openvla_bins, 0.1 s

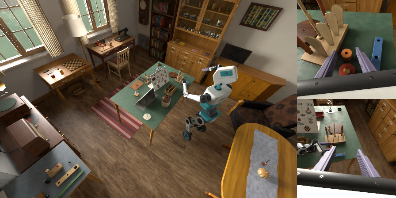R 908 -478 2012, -45 -7 89, 83 -39 39, 66. L 652 -335 2364, 15 -21 97, 97 22 -11, 59. Base. Camera 1589, 6 -64 -76

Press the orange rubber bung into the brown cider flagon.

128 128 128 128 128 128 132 128 128 129 128 128 128 118 128 128 128
